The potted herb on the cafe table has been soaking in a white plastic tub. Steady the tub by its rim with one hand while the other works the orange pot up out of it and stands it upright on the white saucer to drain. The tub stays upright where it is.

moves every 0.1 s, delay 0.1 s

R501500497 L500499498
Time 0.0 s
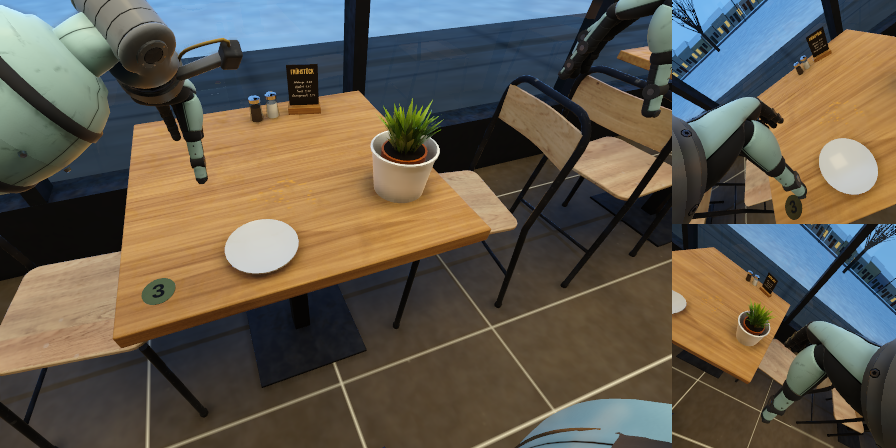C543 R590543362501600501468500595096t515488623i521606624m504606625r487607622e636549288 L455568365500600500533500406096t515512623i521394624m504394625r487393622e405548288

R500502497 L501502498
R500508498e502495499 L500508499e503511502
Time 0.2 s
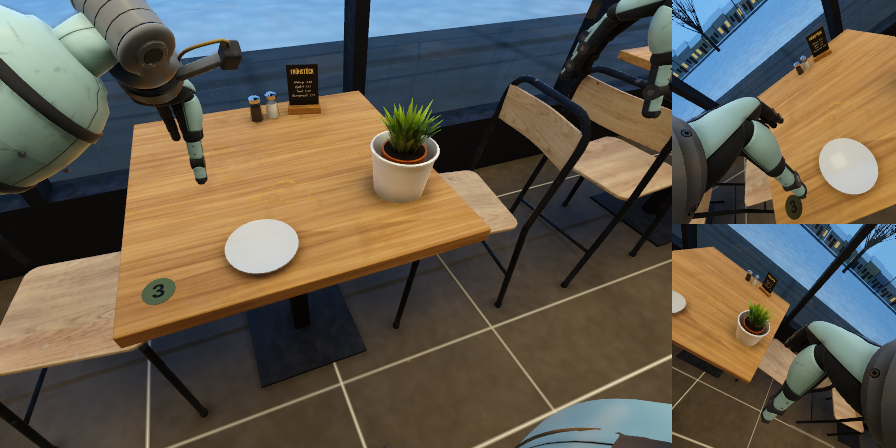C543 R590543362500600501467500595096t515488623i521606624m504606625r487607622e636550288 L455569365500600500533500406096t515512623i521394624m504394625r487393622e405548288

R500517498e502503499 L500517499e503520502
R501524498e502511499 L501524499e503526502
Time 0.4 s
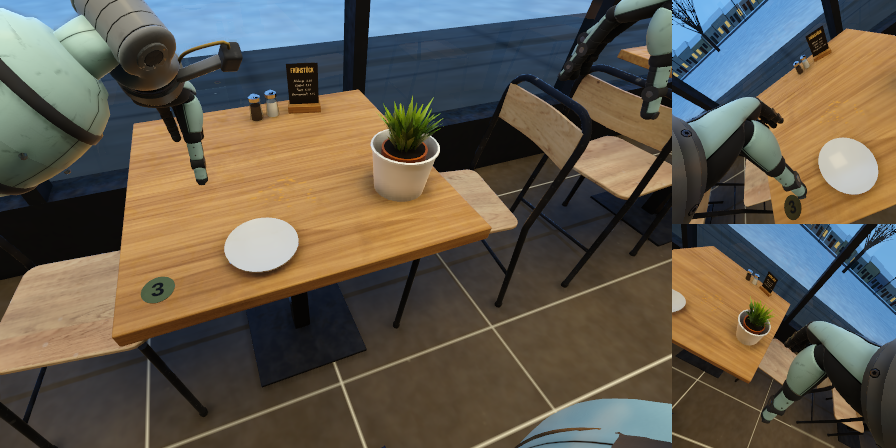C543 R590544362500600501468499595096t515488623i521606624m504606625r487607622e636549289 L454569365500600500533500406096t515512623i521394624m504394625r487393622e405547288

R501526498e502513499 L501525499e503527501
R501525497e502513499 L501525498e503526501
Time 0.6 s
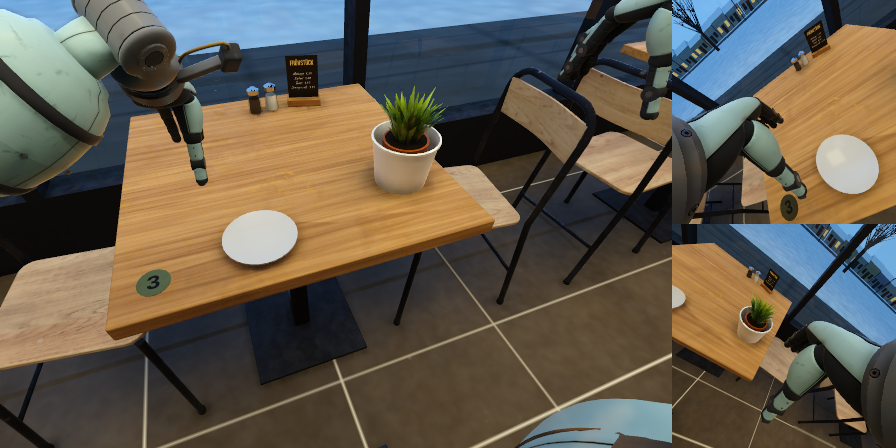C543 R590544362500600501468500595096t515488623i521606624m504606625r487607622e636549289 L455569365500600500533500406096t515512623i521394624m504394625r487393622e405547288

R500521497e502509499 L500521498e503524501
R500516497e502504499 L500516498e503520502
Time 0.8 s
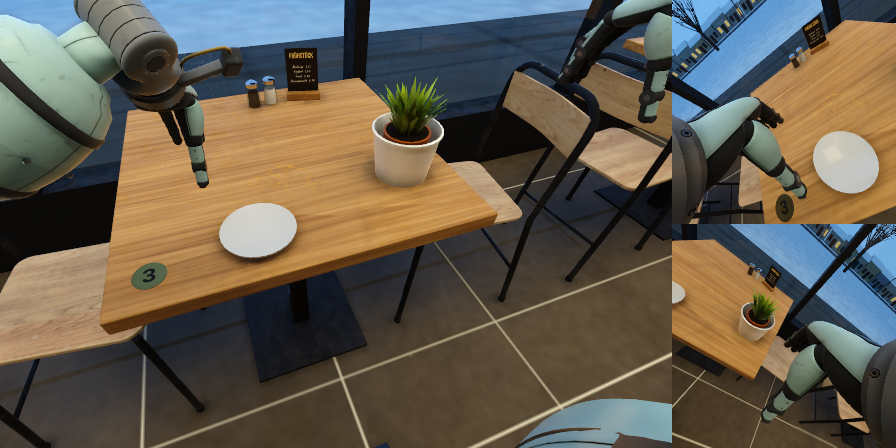C543 R590545362500600501467500595096t515488623i521606624m504606625r487607622e636550289 L455570365500600500533500406096t515512623i521394624m504394625r487393622e405548288

R500510498e503496499 L501509499e504514503
L501502499
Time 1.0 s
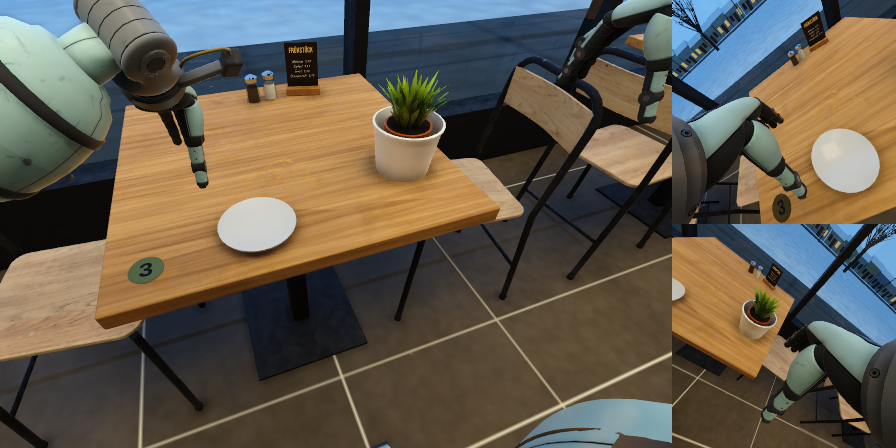C543 R589545362500600501467500595096t515488623i521606624m504606625r487607622e636550289 L454570365500600500533500406096t515512623i521394624m504394625r487393622e405548288

hold
hold
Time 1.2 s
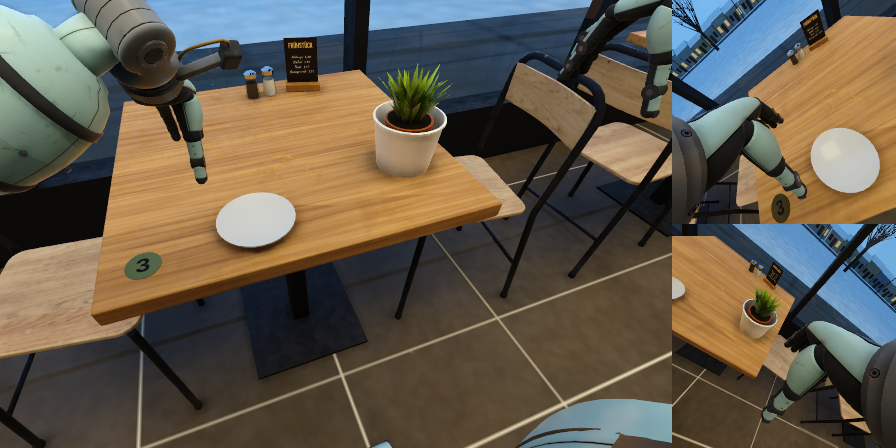C543 R589543362501600500467500595096t515488623i521606624m504606625r487607622e636549288 L454568365500600500533500406096t515512623i521394624m504394625r487393622e405548288

hold
hold
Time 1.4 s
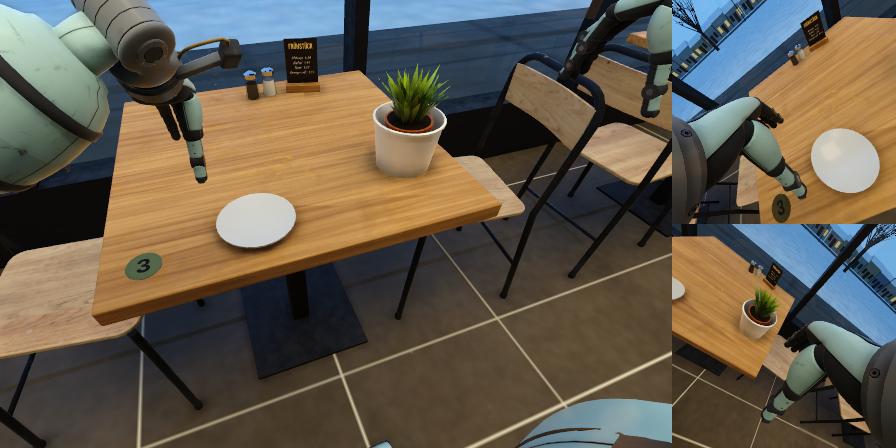C543 R589543362500600501467500595096t515488623i521606624m504606625r487607622e636549289 L455568365500600500533500406096t515512623i521394624m504394625r487393622e405548288

R501500498 Lm500502500
Li498500500m500519499r500511501
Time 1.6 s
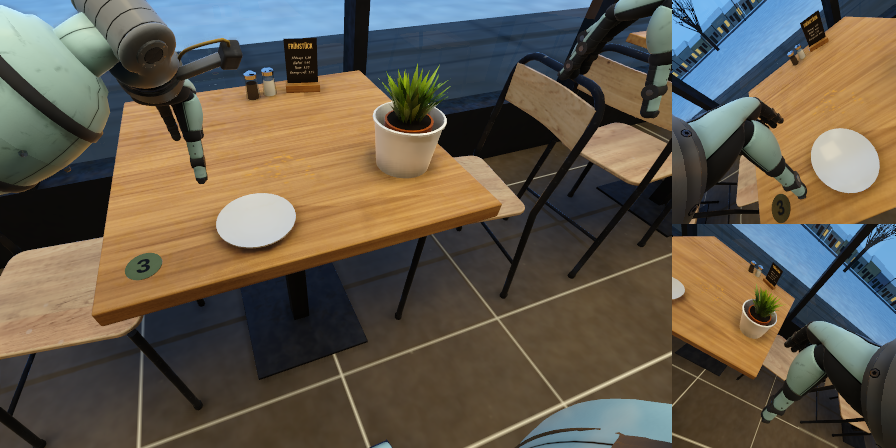C543 R589544362500600501467500595096t515488623i521606624m504606625r487607622e636550289 L455569365500600500533500406096t515512623i521394624m504394625r487393622e405548288

Li496500500m500544485r500542494
Li495500500m501555462r502564467
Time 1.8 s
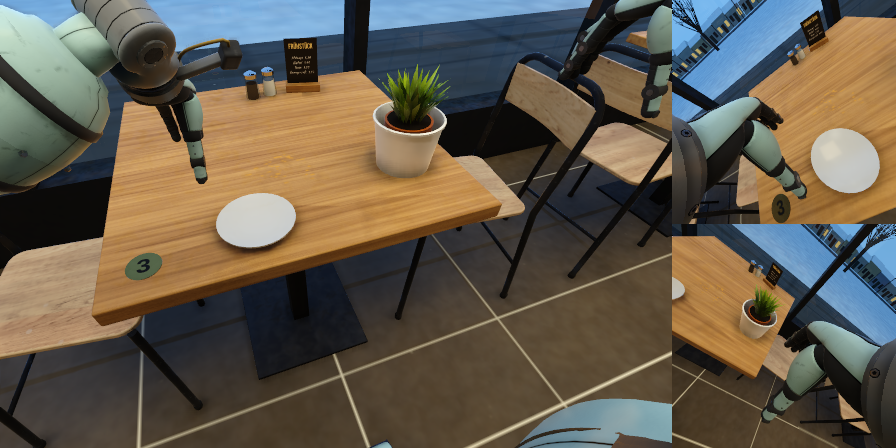C543 R590544362500600501467500595096t515488623i521606624m504606625r487607622e636550289 L454569365500600500533500406096t515512623i520394624m504406625r487400622e405548288

Lm502542456r503552448
Li498500500m502518468r503524455
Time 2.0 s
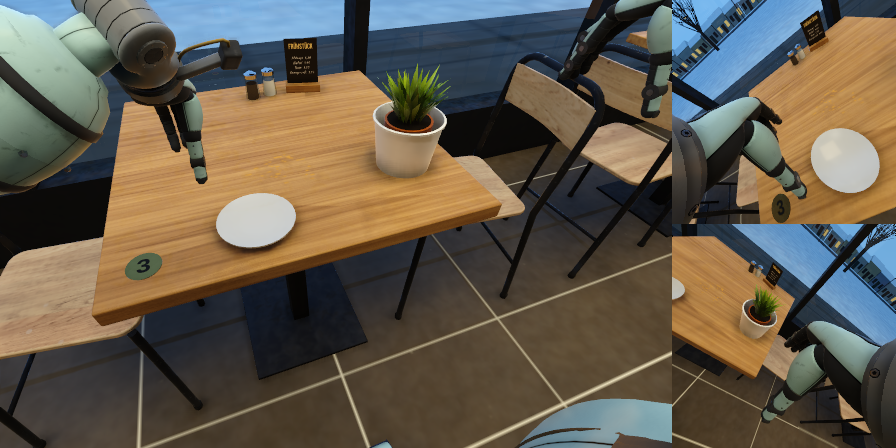C543 R590544362500600501467500595096t515488623i521606624m504606625r487607622e636550289 L454569365500600500533500406076t515512623i517395624m505447600r488449604e405548288

Lr501503475
Lm501501494r500500492
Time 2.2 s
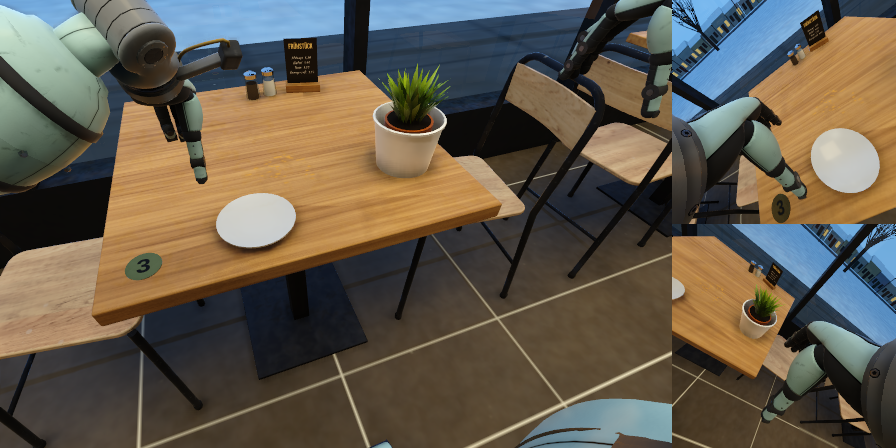C543 R590544362500600501467500595096t515488623i521606624m504606625r487607622e636550289 L454569365500600500533500406071t515512623i516395624m506456580r490460572e405548288

Lm500500496r500500496
hold
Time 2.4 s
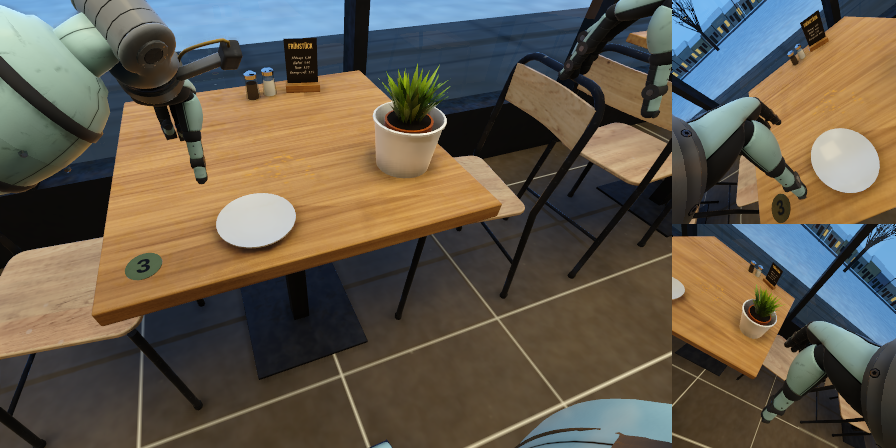C543 R590544362500600501467500595096t515488623i521606624m504606625r487607622e636550289 L454569365500600500533500406072t515512623i516395624m506456577r490460567e405548288

Re500491502 Lm500500498
hold
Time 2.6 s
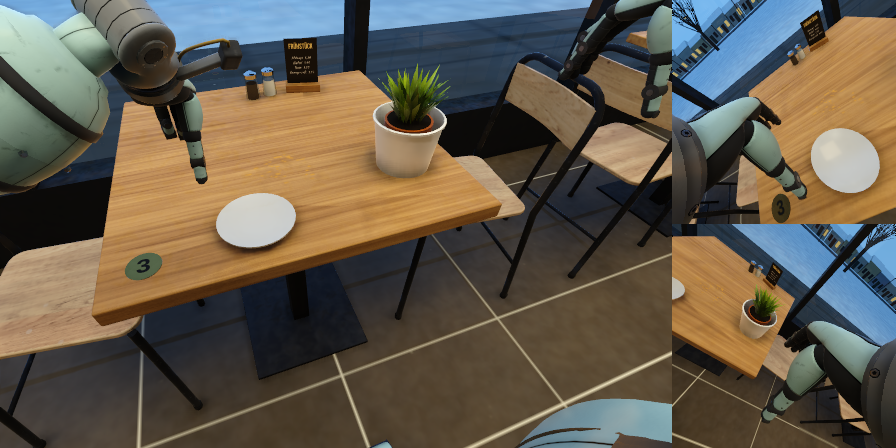C543 R590544362500600501467500595096t515488623i521606624m504606625r487607622e636550289 L454569365500600500533500406072t515512623i516394624m506456575r490460566e405548288

R500500497e499495504
R499503503500500503500t500503501i500497501m500497500r500497500e499497504 L508500500502503500500t500497501i500503501
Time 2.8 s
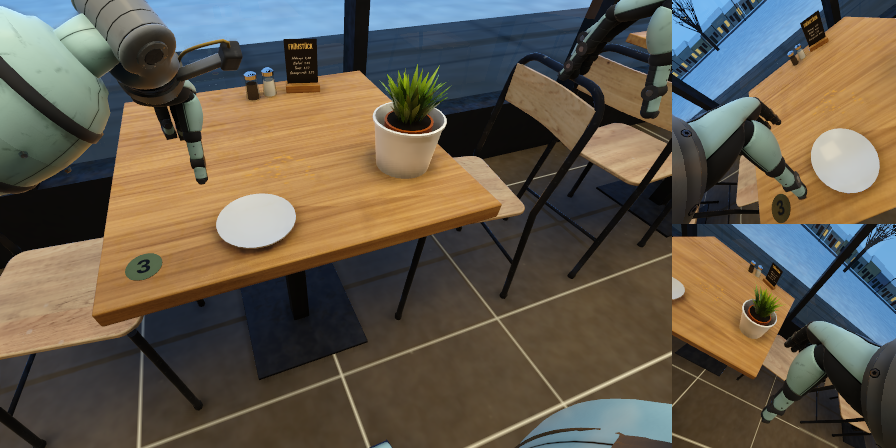C543 R590544362500600501468500595096t515488623i521606624m504606625r487607622e636551289 L454569365500600500533500406072t515512623i516394624m506456574r490460566e405548288

R497508515500501510500t500505501i500495501m500495500r500495500 L522499504505507500500t500493502i500506502
R495514525500502515500m500495500r500495500e497502505 L536499508508511499500t500490501i500509501
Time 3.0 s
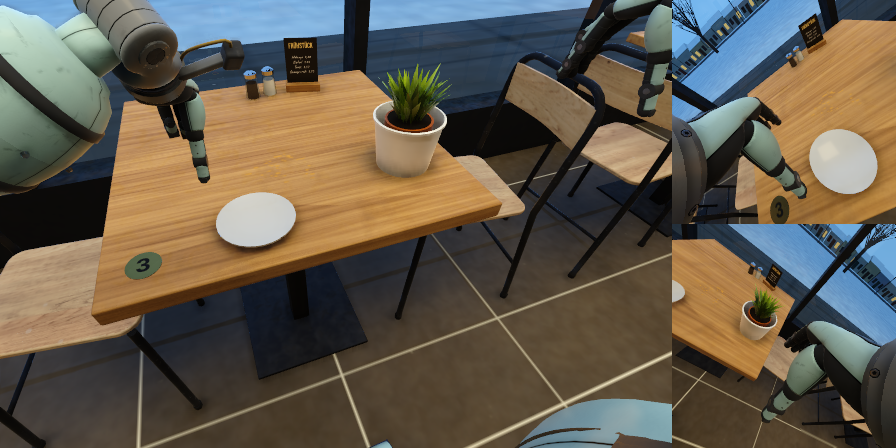C543 R589544364497600501468499595096t515489623i521604625m504605625r488605622e635552291 L457568366500600502530502405070t515511623i516396624m506456574r490460566e405548288

R494518530500502518500t500504500i500496500m500495500r500496500e494507508 L544500511509514499500t500489501i500511501
R493519532500502519500t500506501i500497500m500499500e492508511 L546501512510515499500t500490500i500511500
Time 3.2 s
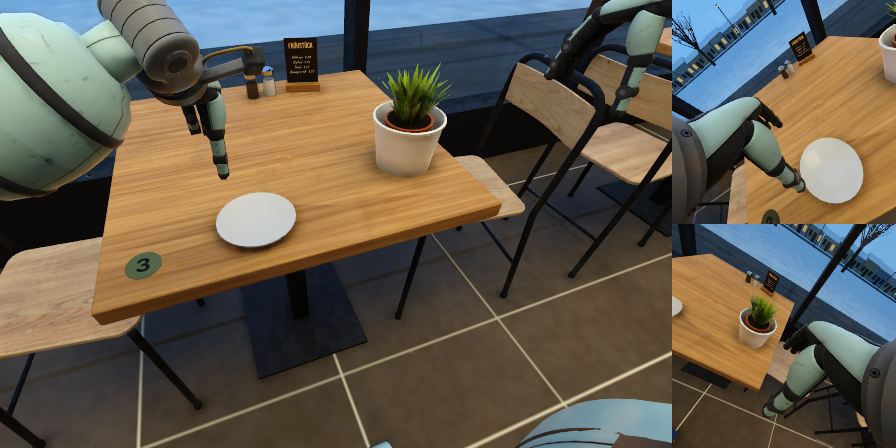C543 R587547370485599500470495595093t515493624i521600625m504601625r488602622e634554292 L465568368502600508522507403059t515504625i516403626m506456574r490460566e408549290

R491519532500502519500t500501500i500499500m500499500r500499500 L545500512510515499500t500490500i500510500
R490518532500502520500m500499500r500499500 L545500512510514498500t500490500i500510500
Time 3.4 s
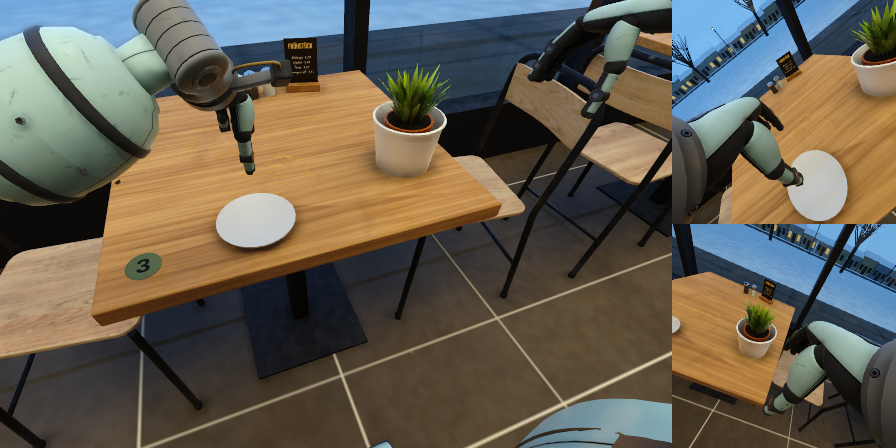C543 R585551378471596500472491596088t515496625i521598625m504600625r488600622e632557293 L475569371503599515511514402050t515498625i516410626m506456574r490460566e412550292

R490518532500503520500 L545500513510514498500t500490500i500510500
R489519532500503520500 L545502513510515499500t500491500i500511500
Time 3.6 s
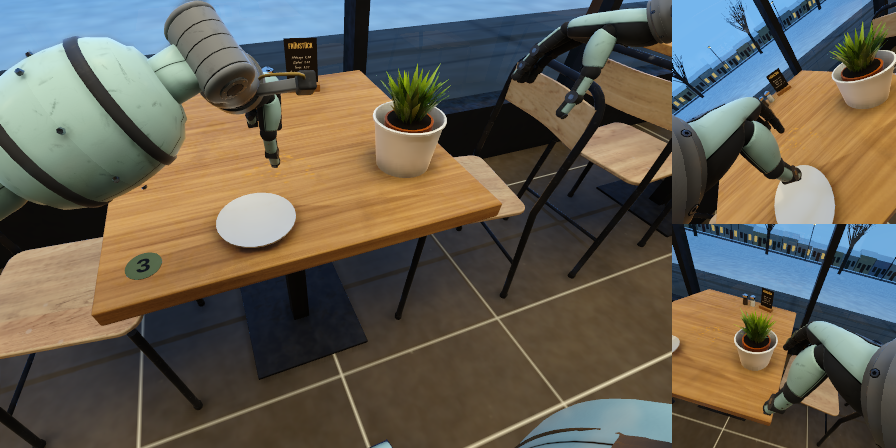C543 R582554385457590500475488596089t515495624i521599625m504600625r488600622e631560295 L484568374506598521501521402040t515492625i516416626m506456574r490460566e416551293

R487519532500503519500 L544503513510515499500t500491500i500511500e521506507
R485519531500502519500 L543502514511515499500t500491500i500511500
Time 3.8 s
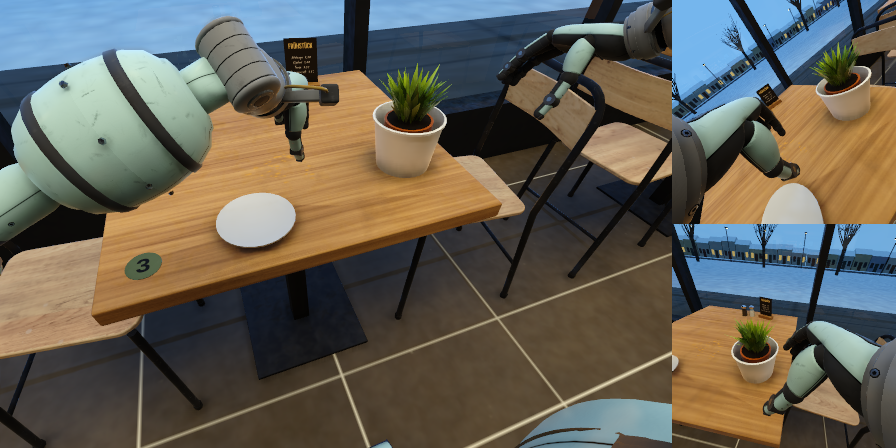C543 R579558393445583501479485596090t515495624i521599625m504599625r488599622e627565298 L494569378509596527490528404032t515486625i516423626m506456574r490460566e420553295

R484519530500502519500 L543502515511515498500t500491500i500511500
R482520528500503520500 L543504515510515498500t500491500i500506500
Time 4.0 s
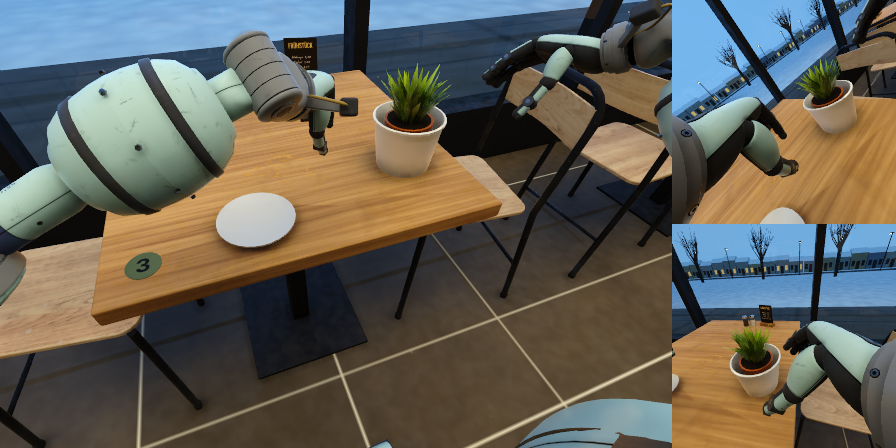C543 R576561400434575502482482597090t515495624i521599625m504599625r488599622e622570302 L503569381513593533480535409023t515481625i516429626m506456574r490460566e425554296

R480520527500503520500 L542506516510515499500t500490500i500506500e522495506
R479519523500503519500 L538507517510514499500t500497499i500505499e521482508
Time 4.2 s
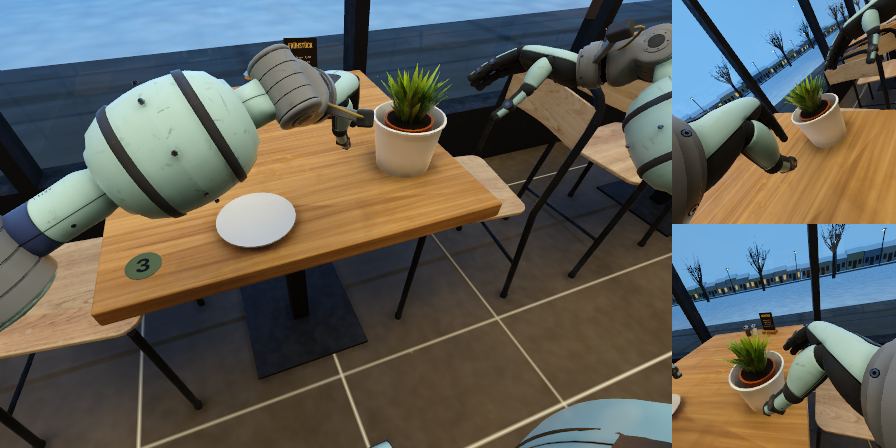C543 R571565406423564503487480597090t515495624i521599625m504599625r488599622e616575306 L513571385519591538471542414015t515475625i516434626m506456574r490460566e430556297

R477517519500503517500 L533506517509512499500t500492497i501512497m500500498r500499499e522480507
R477515513500502515500 L527508516507511499500t500498500i500502500m499500500r500499500e524489505
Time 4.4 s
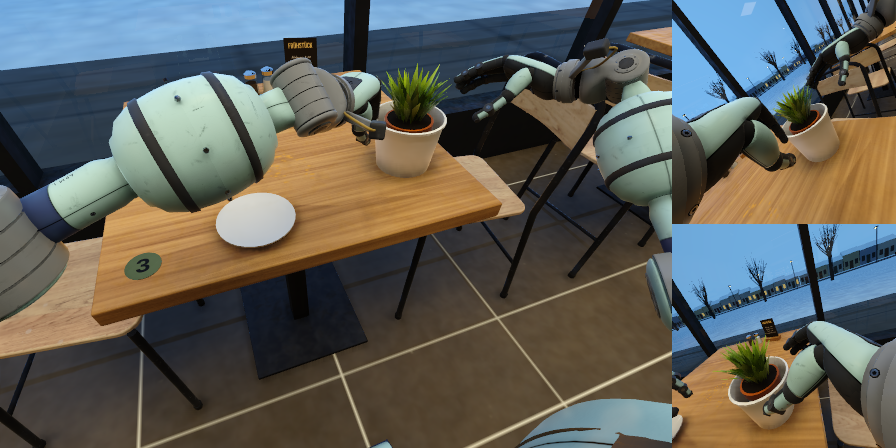C543 R567569412416554504491479597090t515495624i521599625m504599625r488599622e610580308 L521572389523588542463548420010t515472624i516438625m506456574r490460566e434552299

R479511507500502513500 L521509515506510499500t500498500i500501500e525497504
R484507503500502509500 L513507510505507499500t501493498i501506498m500500499r500500499e518500502
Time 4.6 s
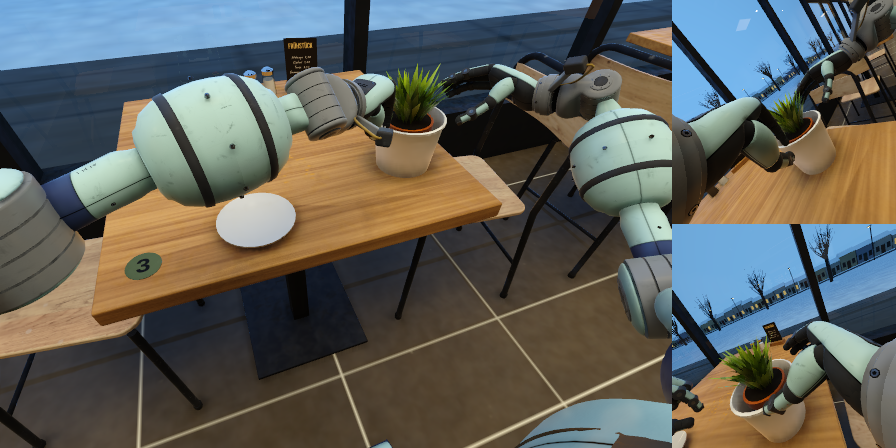C543 R562572415410544505494478597090t515495624i521599625m504599625r488599622e605584310 L526574393527586544457552426005t515469624i516441625m506456573r490459565e438549300

L506504503t499500500i500498500m500500501r500500501e511501501
Lt500498500i500501500r500501500e506503500
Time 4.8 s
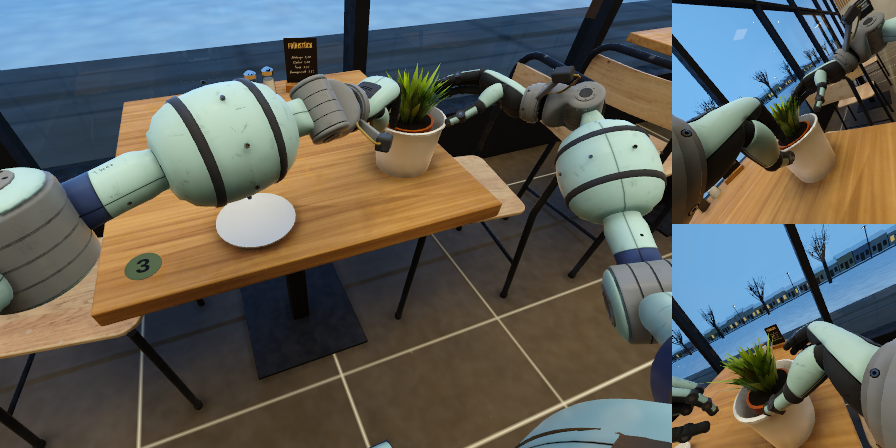C543 R558573416408539506497478597090t515495624i521599625m504599625r488599622e601587310 L529575395529584546454554430001t516466623i517444624m506456573r490459565e442549300

Lt500494499i500504499m500500499r500500498
Lt500502501i499497501m501500500r499500500
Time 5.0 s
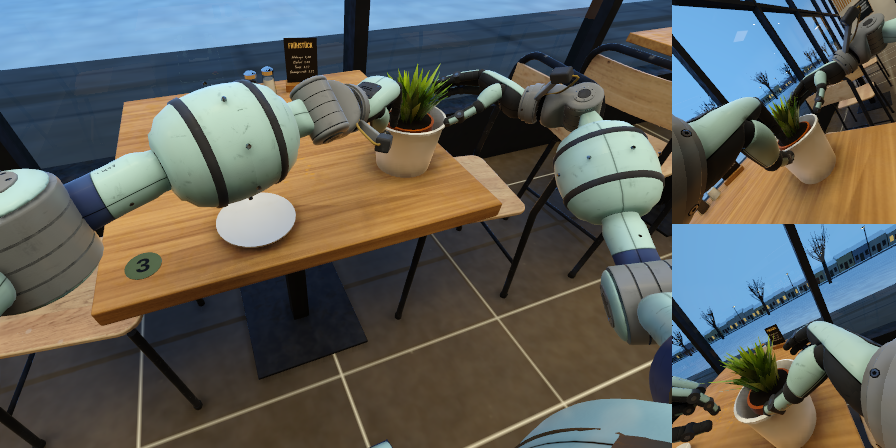C543 R558573416408539506497478597090t515495624i521599625m504599625r488599622e601588310 L529575396529584546455555430003t515467624i516442624m506456574r490460566e442549300

L500500497t500503501i499495501m500500501r500500501
Lm500500501
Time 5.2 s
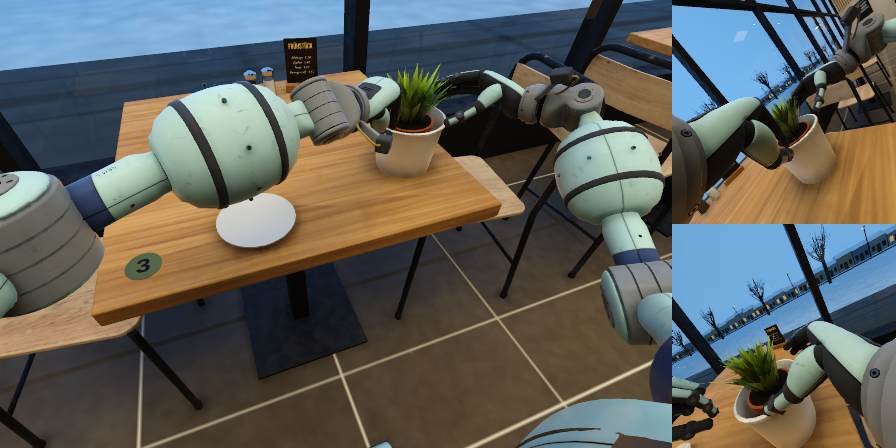C543 R558573416408539506497478597090t515495624i521599625m504599625r488599622e601588310 L529576396529584546455555430000t515465623i516443624m507456573r490460565e442549300

hold
R501498497 L501499495
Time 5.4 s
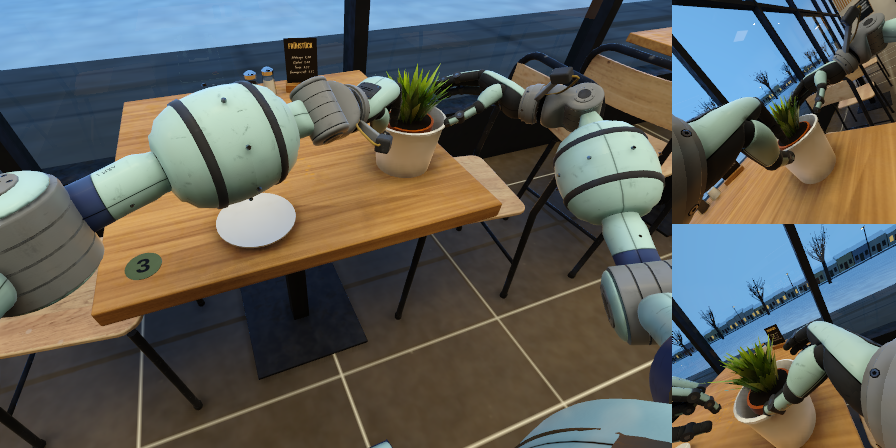C543 R558573416408539506497478597090t515495624i521599625m504599625r488599622e601588310 L529576396529584546455555430005t515468624i516439625m506456575r490460566e442549300

hold
R500498497
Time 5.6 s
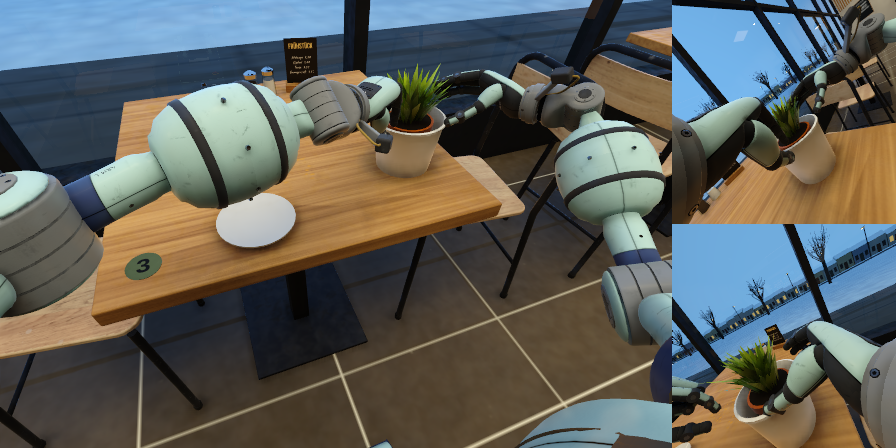C543 R559573415408539506497478597090t515495624i521599625m504599625r488599622e601588310 L529575395529584546455555430006t515468624i516439625m506456574r490460566e442549300

hold
hold
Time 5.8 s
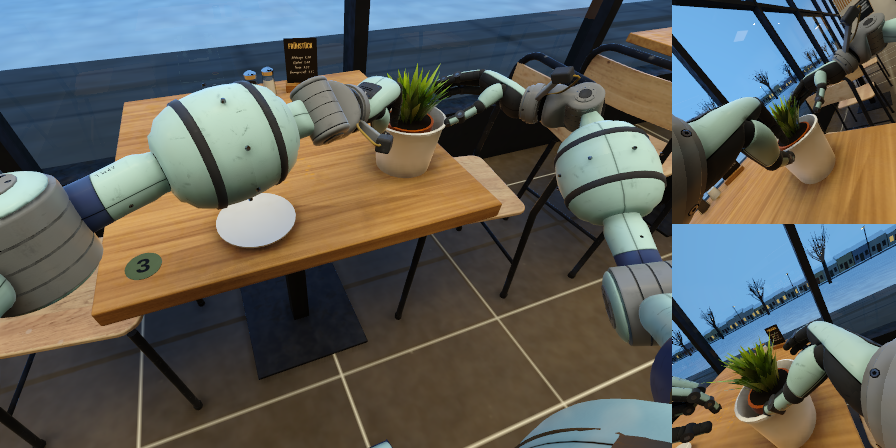C543 R558573415408539506497478597090t515495624i521599625m504599625r488599622e601588310 L529575395529584546455555429006t515468624i516439625m506456574r490460566e442549300

L504503505
R501499498 L508505513
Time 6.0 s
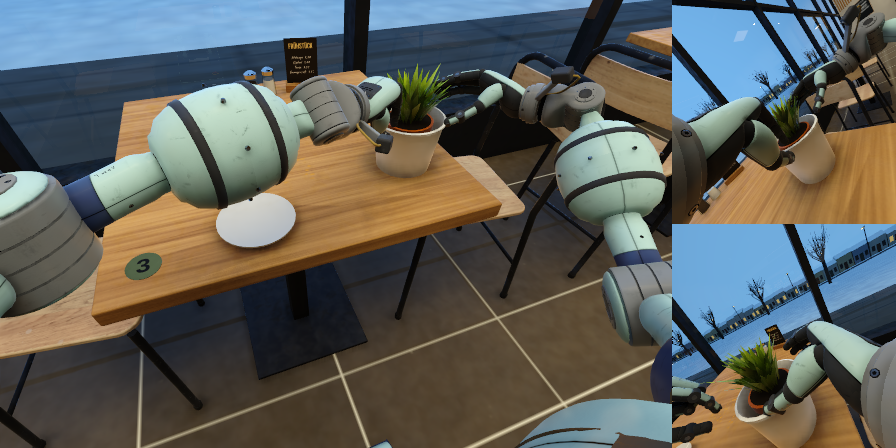C543 R558573415408539506497478597090t515495624i521599625m504599625r488599622e601588310 L529576395529584546455555429006t515468624i516439625m506456574r490460566e442549300

L509507513
L507509508
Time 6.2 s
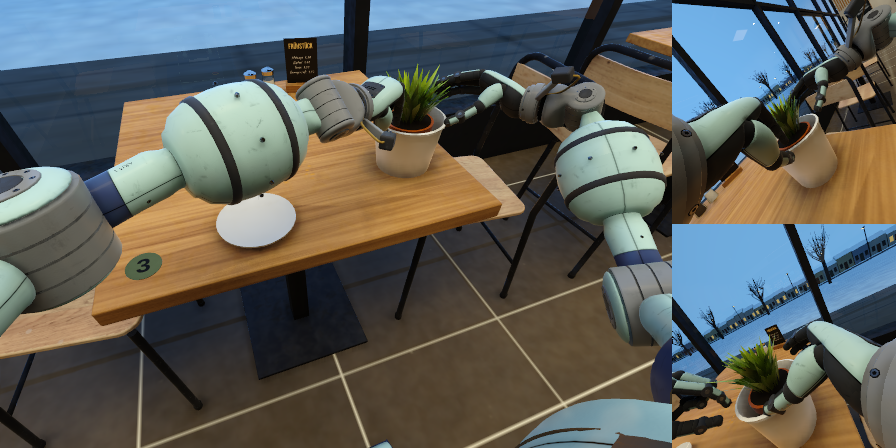C543 R558573415408539506497478597090t515495624i521599625m504599625r488599622e601588310 L531577399529584546455554429006t515468624i516439625m506456574r490460566e447549301

L503514501
L501515497t500498500i500501500
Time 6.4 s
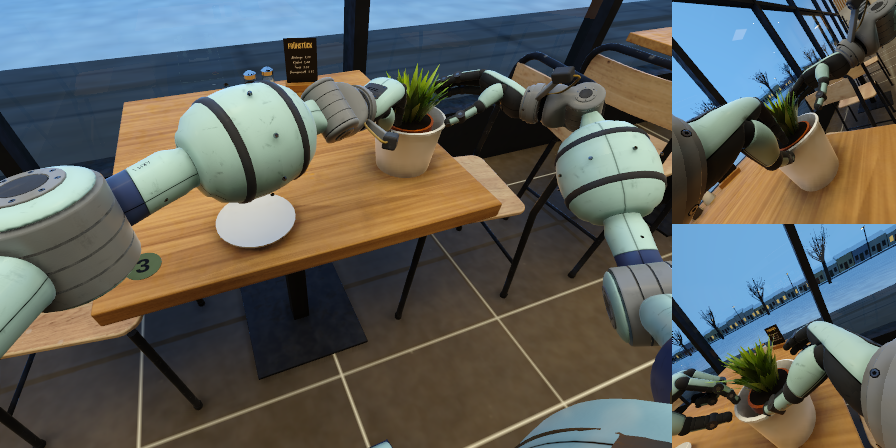C543 R558573415408539506497478597090t515495624i521599625m504599625r488599622e601588310 L532579402529584546455554429006t515468624i516439625m506456574r490460566e451548301

L501511496t500495500i501504500
L502503496500501500500
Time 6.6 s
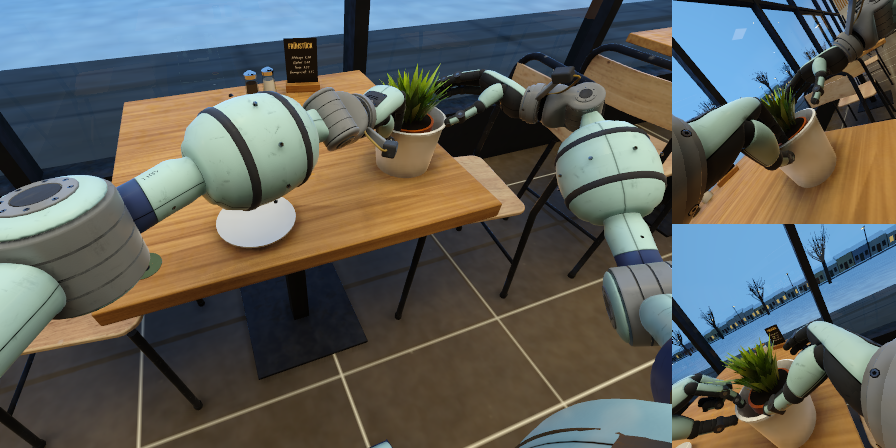C543 R559573415408539506497478597090t515495624i521599625m504599625r488599622e602588310 L532582402529584546455555429005t515468624i516439625m506456574r490460566e452550301

L502499496t499495500i500504500
L501498496t500496500i500504500
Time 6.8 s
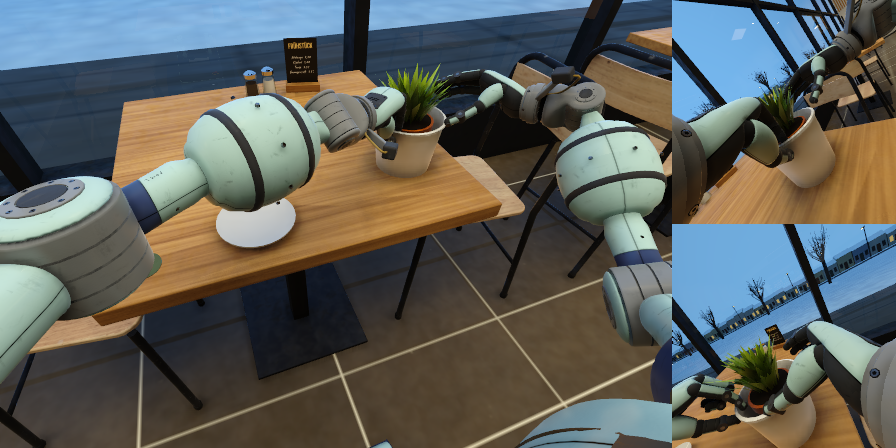C543 R558573415408539506497478597090t515495624i521599625m504599625r488599622e601588310 L533583402530584546454555430000t515464624i516442625m506456574r490460566e453551300

Lt500496500i500504500
L500499495t500501500i500504500
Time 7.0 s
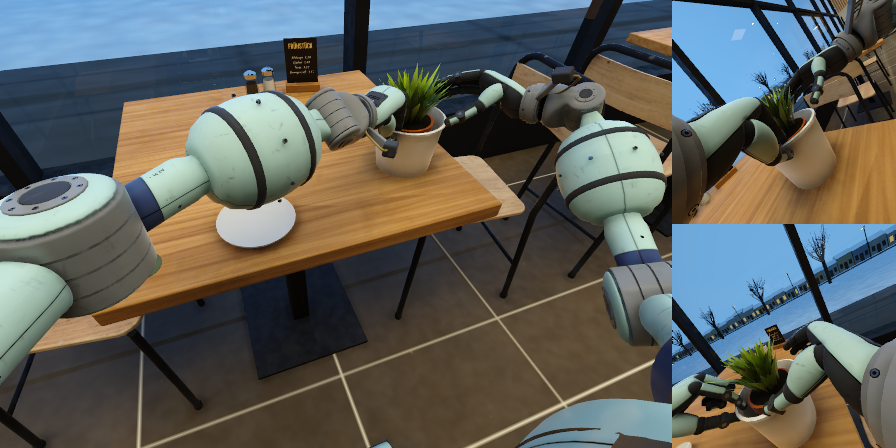C543 R559573415408539506497478597090t515495624i521599625m504599625r488599622e601588310 L533582403530584546454555430000t515463625i516444626m506456574r490460566e454550301

Lt500497499i500502499
Lt501493498i501506498m500500498r500500498
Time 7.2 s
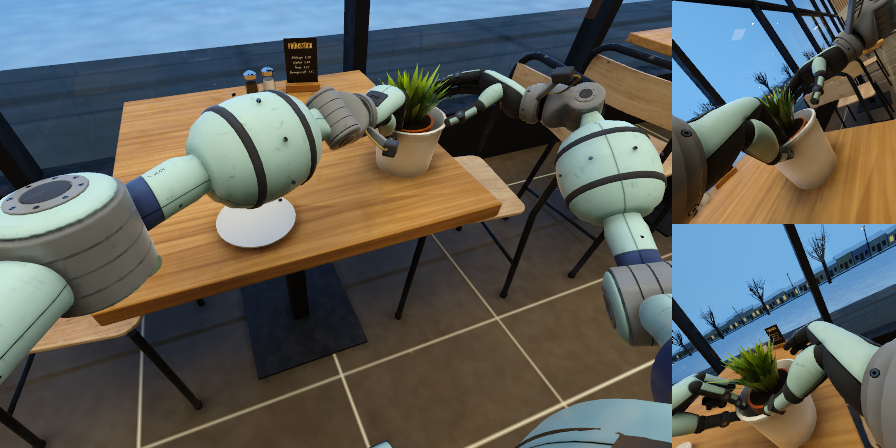C543 R559573415408539506497478597090t515495624i521599625m504599625r488599622e601588310 L533582403530584546454555430000t515463625i516445626m506456574r490460566e454550301

R498500499500500501500 Lt501489497i501507497m500500497r500500497
R487502501500500502500 Lm500500497
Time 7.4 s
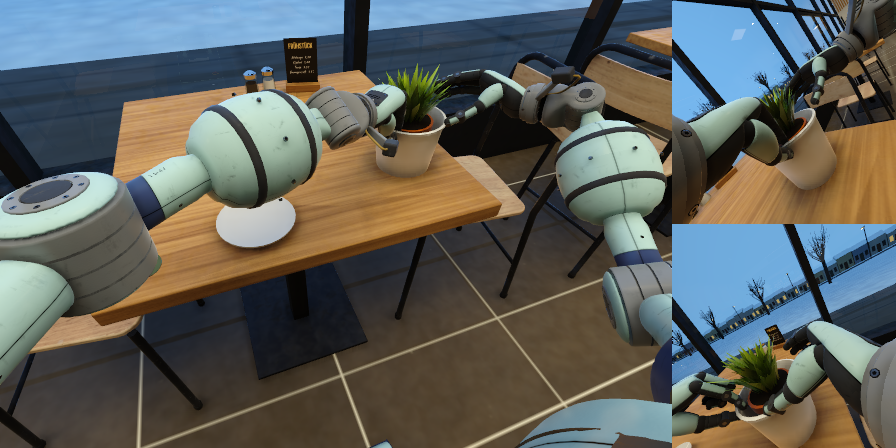C543 R558573415408539506497478597090t515495624i521599625m504599625r488599622e601588310 L533582403530584546454554430000t515462625i516446625m506456573r490460565e454550301

R476504503501500504500 Li501507498m500500497r500500497
R472504501 Lm500500497r500500497
